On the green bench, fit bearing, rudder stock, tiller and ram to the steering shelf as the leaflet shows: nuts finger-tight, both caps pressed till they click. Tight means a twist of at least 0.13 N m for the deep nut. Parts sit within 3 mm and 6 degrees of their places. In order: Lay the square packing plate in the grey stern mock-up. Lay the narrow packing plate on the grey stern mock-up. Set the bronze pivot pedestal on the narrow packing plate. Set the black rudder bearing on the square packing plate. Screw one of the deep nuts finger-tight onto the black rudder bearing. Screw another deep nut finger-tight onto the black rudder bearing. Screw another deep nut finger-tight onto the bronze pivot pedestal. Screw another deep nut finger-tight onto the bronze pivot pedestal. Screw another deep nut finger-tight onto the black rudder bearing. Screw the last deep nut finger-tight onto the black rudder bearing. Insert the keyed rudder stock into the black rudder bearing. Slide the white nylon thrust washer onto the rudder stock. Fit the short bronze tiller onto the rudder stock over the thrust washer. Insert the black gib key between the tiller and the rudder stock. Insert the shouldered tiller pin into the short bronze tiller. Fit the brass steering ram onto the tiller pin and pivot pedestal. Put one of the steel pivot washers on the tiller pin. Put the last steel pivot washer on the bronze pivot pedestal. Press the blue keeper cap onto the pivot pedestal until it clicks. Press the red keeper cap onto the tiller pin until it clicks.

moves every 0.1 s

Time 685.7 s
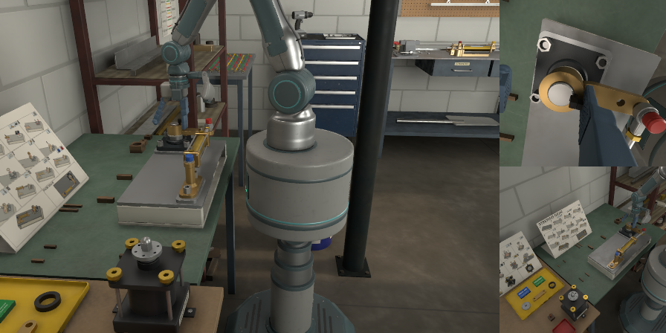C524 R440621597501600500600499492084e497484576

R489499501
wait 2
R490499501
R494499501
R499499500
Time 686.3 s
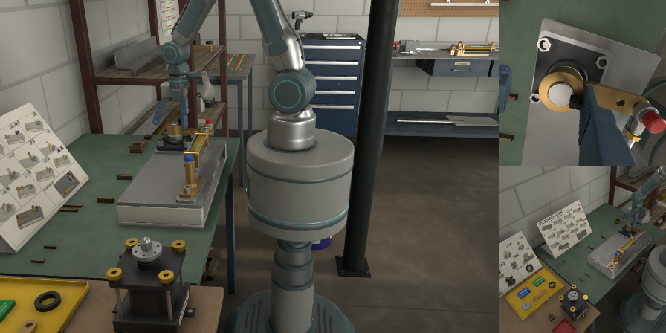C524 R440621597501600500600499492084e496484576

R504499500
R509499499500500501500
R509498499
hold
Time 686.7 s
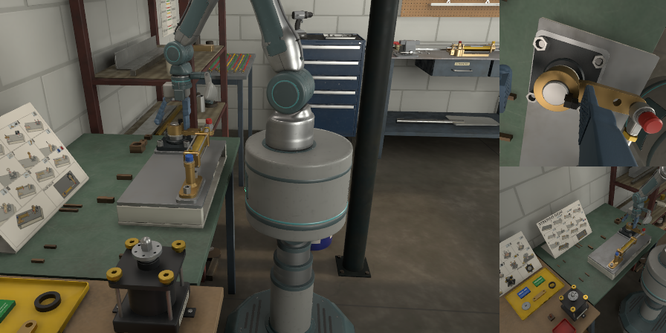C524 R442621597500600500600500492084e499483575

hold
R501499499
R501497499
R501489499
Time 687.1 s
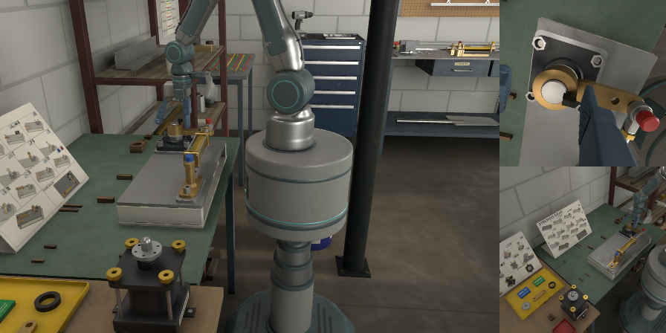C524 R443621596500600500600500492084e499483575

R501480500
R501473500
R501468499
R501458499
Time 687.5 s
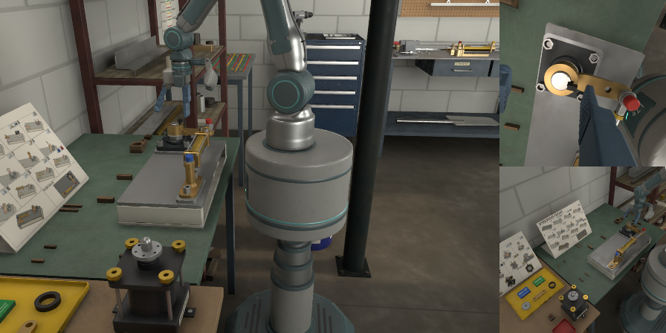C524 R443610596500600500600500492084e508481572

R500449500500500500486
R501453500
R501464499
R500480500
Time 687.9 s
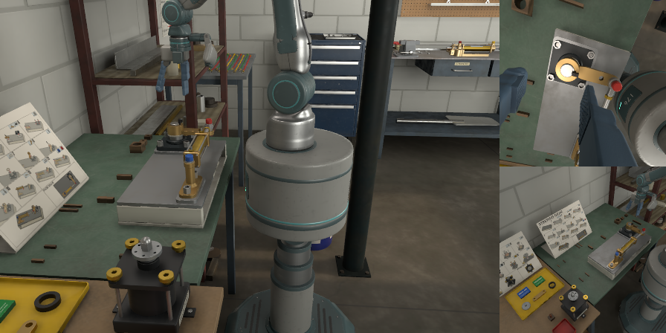C524 R443591596499600500600501492070e519478567

R500493500
hold
hold
hold
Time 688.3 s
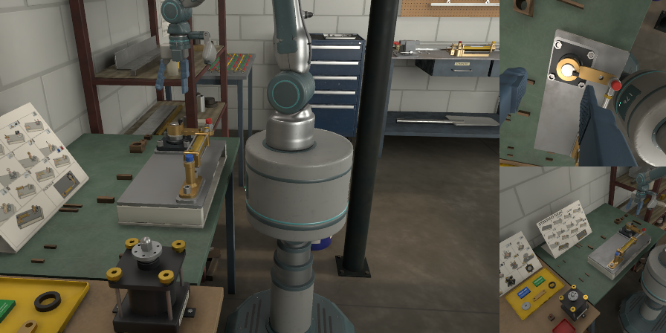C524 R442590596500600500600500492070e520478567

hold
hold
hold
hold
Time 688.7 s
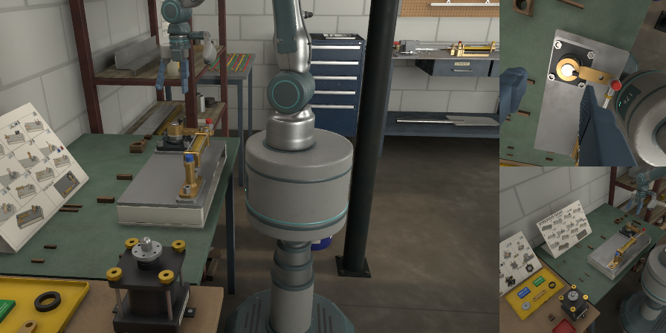C524 R443590596500600500600500492070e520478567

hold
hold
hold
hold
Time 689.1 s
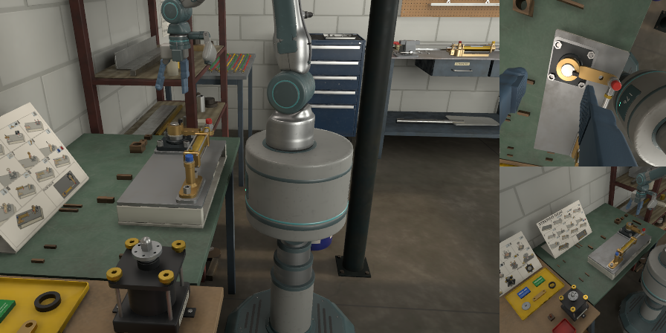C524 R443590596500600500600500492070e520478567

done
